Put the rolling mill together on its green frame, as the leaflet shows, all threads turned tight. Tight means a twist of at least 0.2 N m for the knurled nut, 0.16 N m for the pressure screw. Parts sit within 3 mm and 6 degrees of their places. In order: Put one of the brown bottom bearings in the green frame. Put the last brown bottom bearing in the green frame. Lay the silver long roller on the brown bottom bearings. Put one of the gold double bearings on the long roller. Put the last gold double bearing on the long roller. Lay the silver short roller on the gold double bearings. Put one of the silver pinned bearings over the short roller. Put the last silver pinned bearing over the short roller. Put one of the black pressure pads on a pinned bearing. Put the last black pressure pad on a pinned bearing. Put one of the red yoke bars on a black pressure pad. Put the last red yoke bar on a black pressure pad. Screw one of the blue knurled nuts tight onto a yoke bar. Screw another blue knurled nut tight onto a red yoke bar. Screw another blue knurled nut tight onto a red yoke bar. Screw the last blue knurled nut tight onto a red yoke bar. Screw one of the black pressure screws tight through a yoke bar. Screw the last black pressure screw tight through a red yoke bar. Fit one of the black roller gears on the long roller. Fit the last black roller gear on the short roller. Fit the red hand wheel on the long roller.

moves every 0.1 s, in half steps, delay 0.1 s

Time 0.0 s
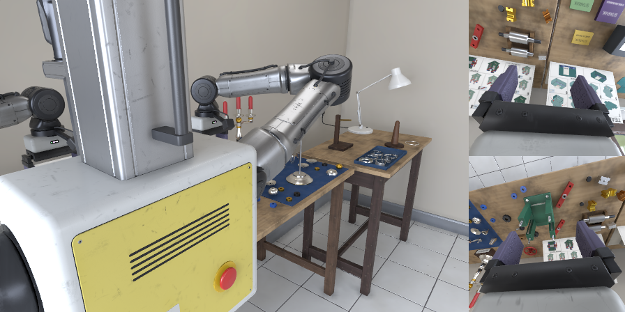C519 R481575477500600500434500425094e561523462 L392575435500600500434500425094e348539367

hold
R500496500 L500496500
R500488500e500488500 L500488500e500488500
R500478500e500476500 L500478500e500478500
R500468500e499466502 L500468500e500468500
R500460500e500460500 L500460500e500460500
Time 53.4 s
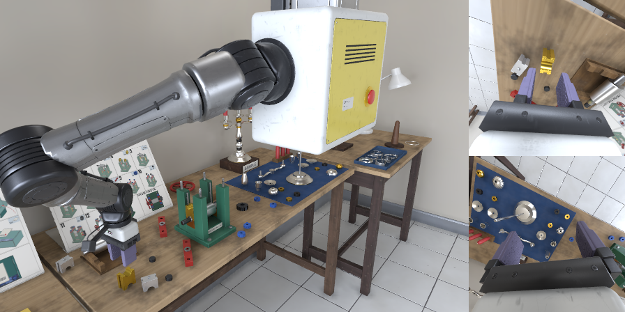C519 R560578578537593496488500401094e606483581 L424636435500600500417500555039e424543368

L500516500
L500506500
hold
hold
hold
L500514500
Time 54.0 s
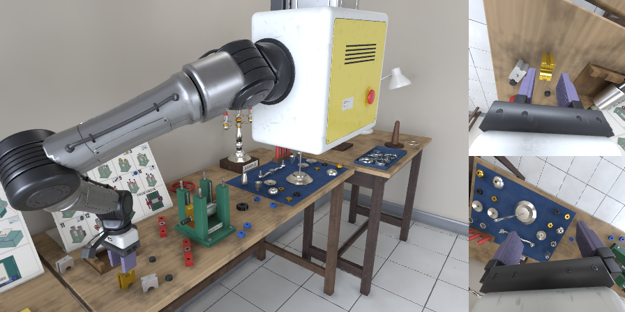C519 R560578578537593496488500401094e606483581 L424639435500600500417500556039e424545369

L502528501500498500500
L502532501
L501526502
L500514500
L500504500
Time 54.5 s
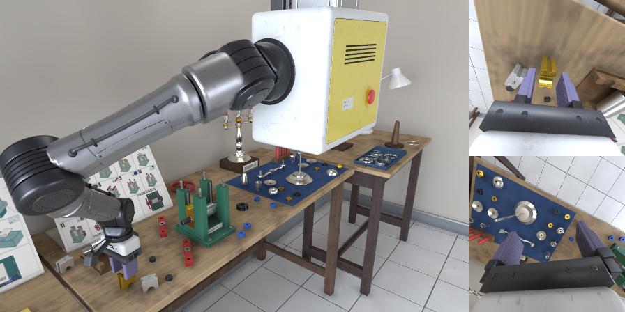C519 R560578578537593496488500401094e606483581 L424646435500600500417500555039e424548371

hold
L500500500500500500461
hold
hold
hold
hold
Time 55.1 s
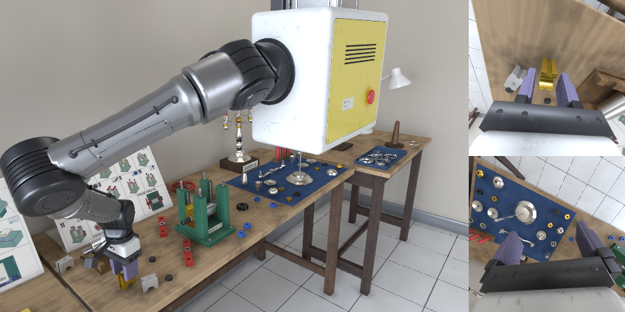C519 R560578578537593496488500401094e606483581 L424646435500600500417500555034e424548371

hold
hold
hold
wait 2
L503480505500496500500
L507456512500490500500
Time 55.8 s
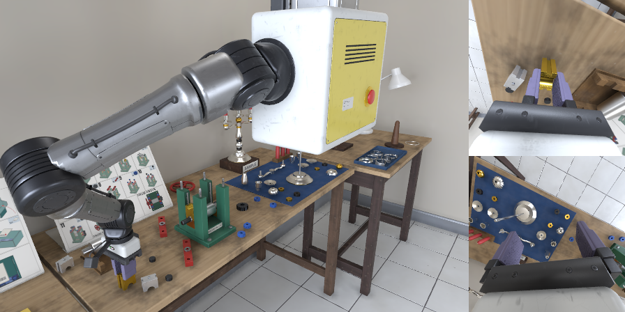C519 R560578578537593496488500401094e606483581 L424646435500600500416500555024e424548371

L522438532500478500500e491480503
L538430553500468500500
L548430569500464500500
L551434572500464500500
L551438572500464500500
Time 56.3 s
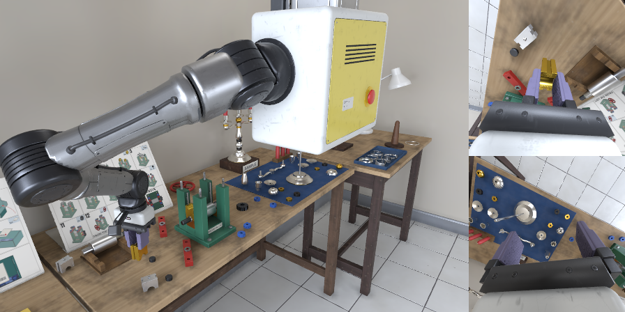C519 R560578578537593496488500401094e606483581 L433629447500600500405500532024e422546374

L553440574500464500500
L554442577500462500500
L554444577500462500500
L554446577501464498500e492518581
L556446578502464499500e496516589
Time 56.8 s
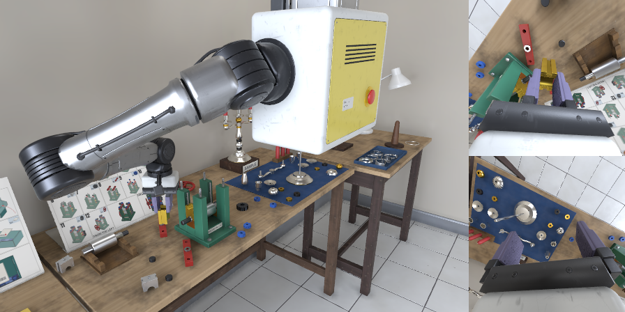C519 R560578578537593496488500401094e605483581 L448613468500600500400500497024e420551390

L556446578502462501500e501518592
L556448578500462500500e506516598
L556452578500464500500
L555452579500464500500
L557454580501464498500
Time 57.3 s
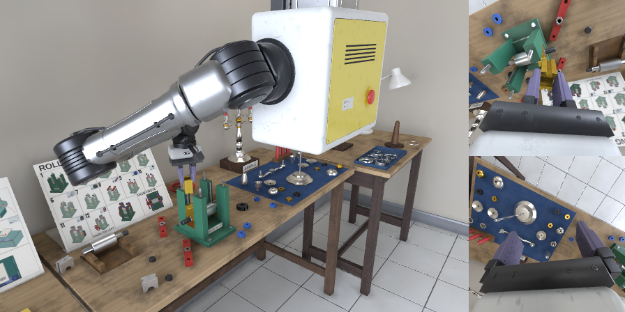C519 R560578578537593496488500401094e605483581 L463599489500600500407500463024e420556416

L559456581500462500500e529504605
L561464583500462500500e528482609
L557478580502464501500e531482597
L538520553502466501500e532510554
L518560524501470498500e528534513
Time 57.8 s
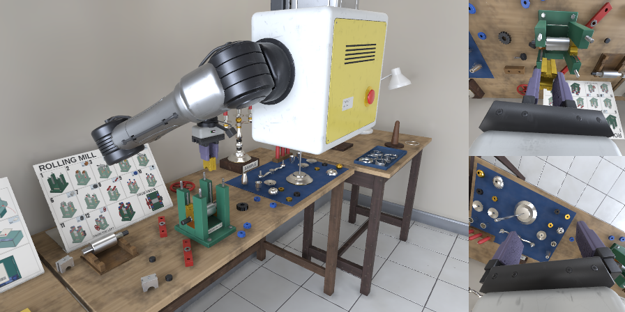C519 R560578578537593496488500401094e605483581 L479591511500600500426500433024e428555445

L505562504501482498500
L500540500
L498518499
L498506499
hold
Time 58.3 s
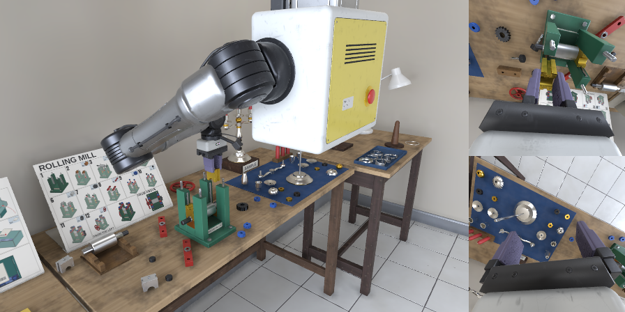C519 R560578578537593496488500401094e605482581 L480602513500600501434501425024e433561446

hold
hold
L500510500
L500520500
L502524499
L500522500
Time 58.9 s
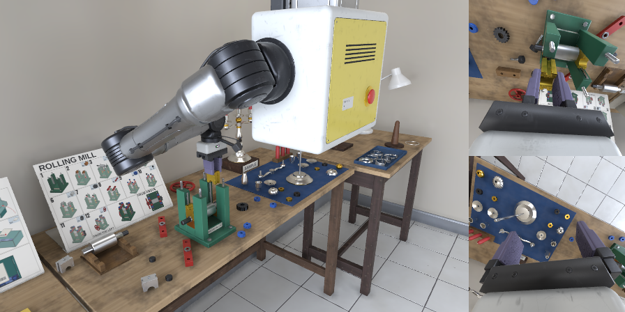C519 R560578578537593496488500401094e605482581 L480605512500600500434500425024e433563445

L500522500
L500524500
L500524500
L500522500
L500522500
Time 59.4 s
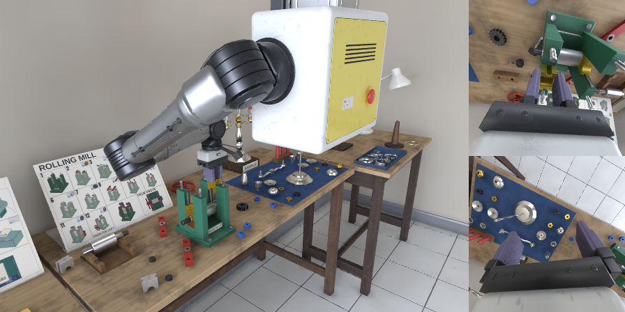C519 R560578578537593496488500401094e605482581 L480612512500600501434501425024e435566444

L500520500
L500512500
hold
hold
hold
L500516500
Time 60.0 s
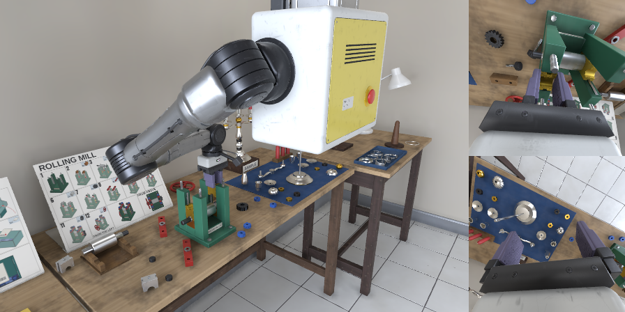C519 R560578578537593496488500401094e605482581 L480616512500600501434501425024e436567443

L500532500
L500534500
L500526500
L500514500
hold
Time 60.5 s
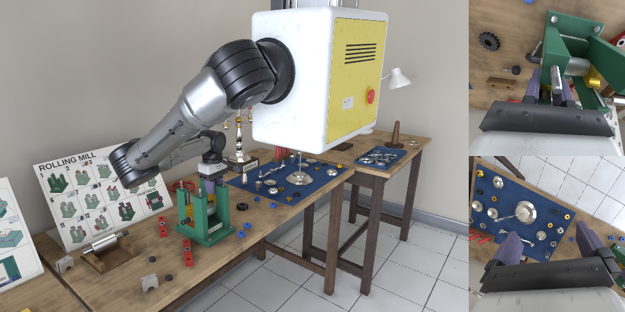C519 R560578578537593496488500401094e605482581 L480622512500600500434501425024e437570443

hold
hold
L500500500500500500510
L500500500500500500509
L500498500
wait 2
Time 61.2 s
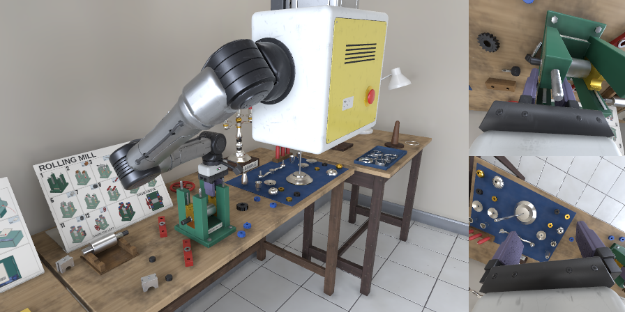C519 R560578578537593496488500401094e605482581 L480623512500600501434501425033e438570443

hold
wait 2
L500468500e488482507
L500436500500498500500
L494430500500494500500
L489442495498486499500
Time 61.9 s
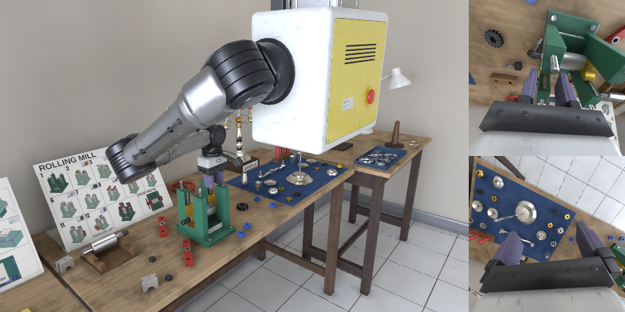C519 R560578578537593496488500401094e606483581 L480614512500600501435501424033e435567444

L467450484498476499500
L442456476500468500506
L426470467500464500500
L423486466500462500511
L421498466498462499500e472486441
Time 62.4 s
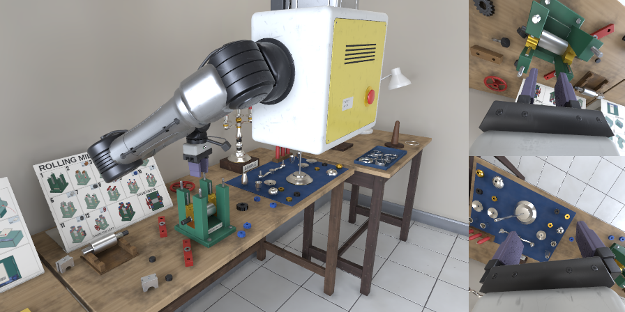C519 R560578578537593496488500401094e606483581 L466603506500600501457501410036e429563436

L419502465498464499508
L419506465499464502500
L421512464499464502504
L421516466500464500500
L420516467500464500505
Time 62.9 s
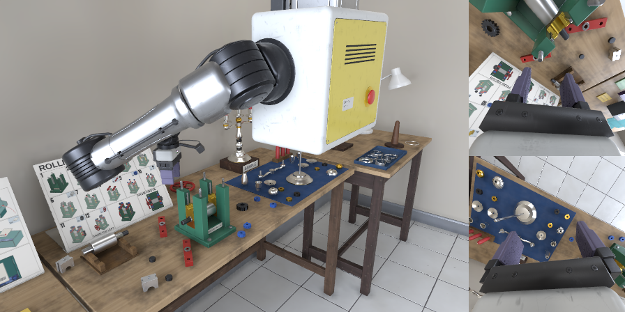C519 R560578578537593496488500401094e606483581 L447604498500600500487500401053e423560420

L423520466500464500500
L423522466500464500500
L424526467500464500500e495492461
L423528466499462502500
L424530467499462502500
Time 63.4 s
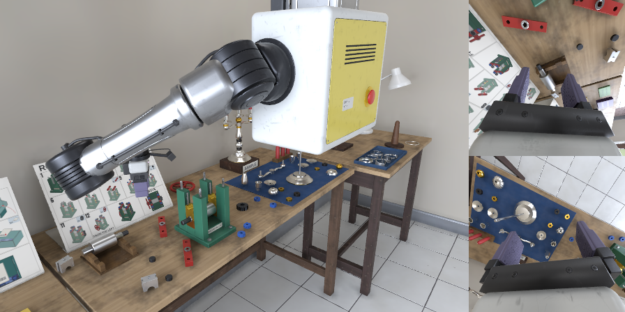C519 R560578578537593496488500401094e606483581 L423611488501600500525500403058e421559407

L426534467500464500500
L430538468500464500500
L430542470499464502500
L435550472499464502500
L442556476502464501500
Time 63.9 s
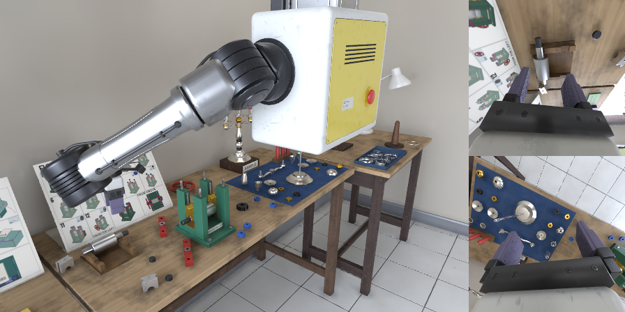C519 R560578578537593496488500401094e606483581 L403621479500600499557499418058e422560401

L457560483502468501500
L474560488499474502500e509518513
L489548495499484502500e507512512
L498532499
L500516500
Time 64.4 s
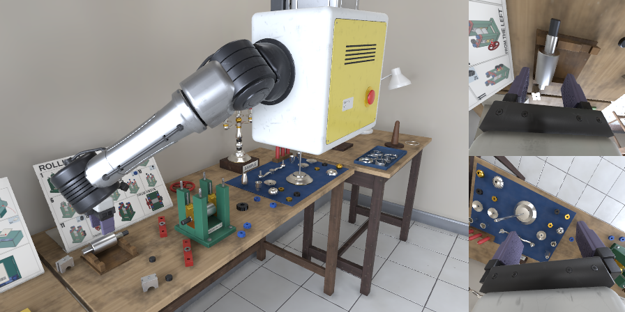C519 R560578578537593496488500401094e606483581 L395636475500600500575500434058e425565403

L500506500
hold
hold
hold
L502518501
L500534500
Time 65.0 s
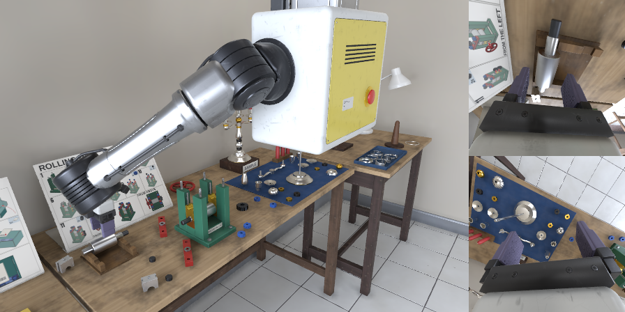C519 R560578578537593496488500401094e606483581 L395638475500600500575500434058e425565404

L502540501
L499536502
L500534500
L500530500
L500520500
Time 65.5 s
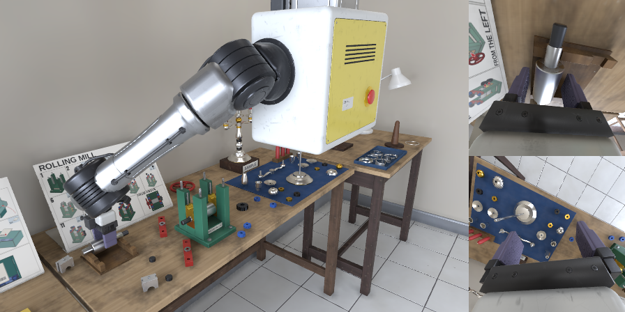C519 R560578578537593496488500401094e606483581 L395648475500600500575500434058e428569408

hold
hold
L500498500500500500460
L500498500500500500460
L500500500500500500460
hold
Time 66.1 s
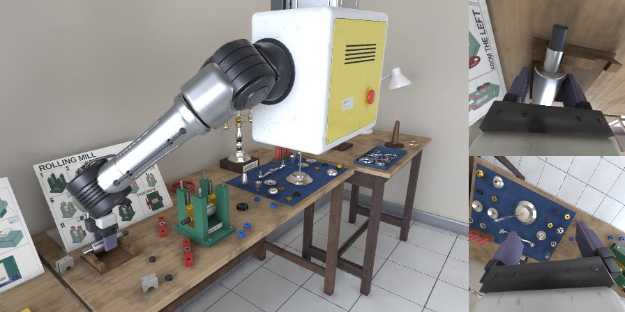C519 R560578578537593496488500401094e606483581 L395649475500600500575500433057e429570409

L500500500500500500460
L500500500500500500460
L500500500500500500490
L500500500500500500490
L500500500500500500490
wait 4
L500476500
L502450501
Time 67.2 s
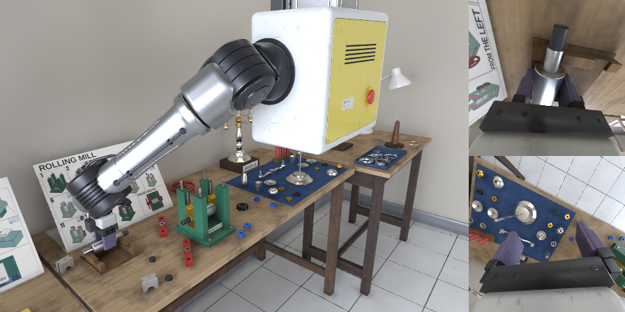C519 R560578578537593496488500401094e606483581 L395649475500600500575500434042e429571409

L510430509
L524416516
L547414523e483474480
L561418527e487478488
L568420531e490484497
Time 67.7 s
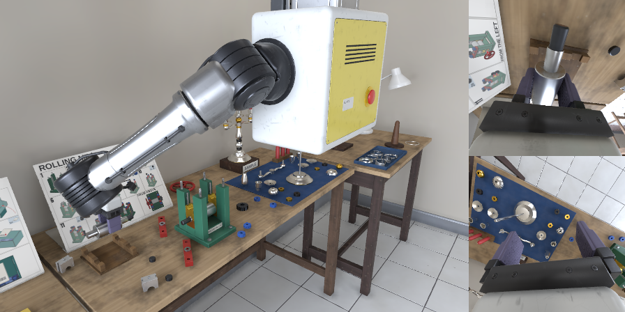C519 R561578578537593495488500401094e606483581 L402634477500600500575500434042e426566402

L572422532e493488504
L576424533e494492513
L578428532e496496520
L579430534e496496528
L579432534e498498535
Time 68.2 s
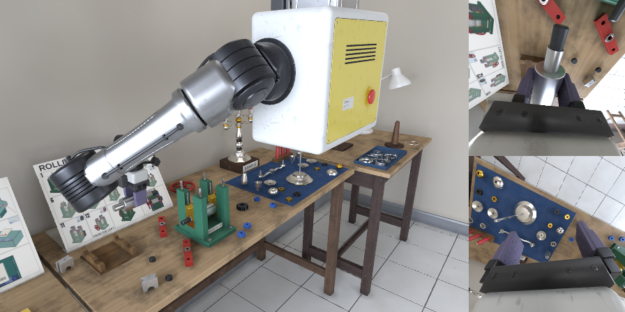C519 R561578578537593495488500401094e606483581 L423616485500600500575500434042e424564404

L581436535e502502542
L585438536e504504549
L587442537e508506557
L587448537e512508562
L591458538e519512568
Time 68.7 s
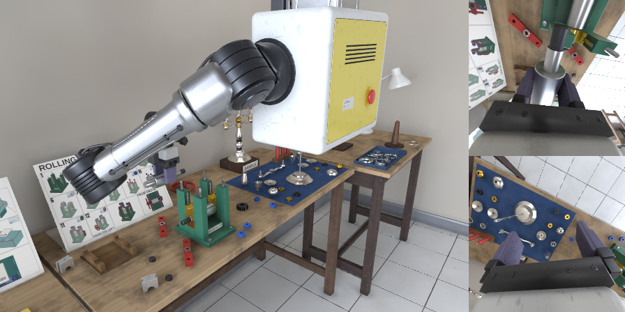C519 R561578578537593496488500401094e606483581 L446601494500600500575500434042e425565416

L595470537e524516572
L591496536e533522564
L580524533e539528551
L552546520e532528526
L524556509e520526502
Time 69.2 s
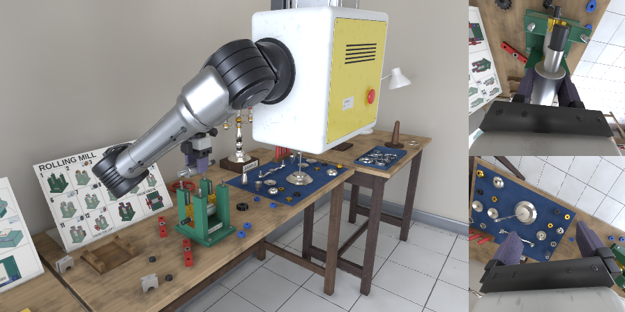C519 R561578578537593496488500401094e605482581 L470599503500600500575500434042e433571432

L504544501e511516493
L498524499e506508494
L498508501e501502496
L498500501e498500499
Le498498501
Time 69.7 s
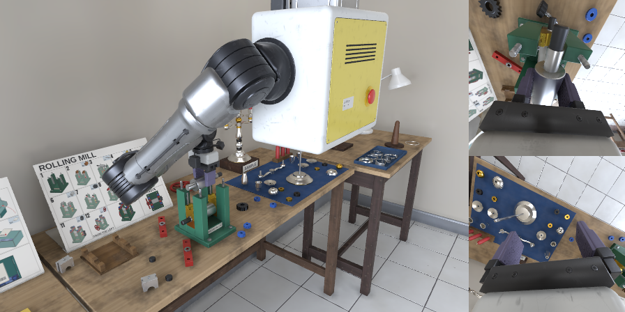C519 R561578578537593496488500401094e605482581 L473611504500600500575500434042e437575432

hold
hold
hold
L499504502
L499516502
L500520500
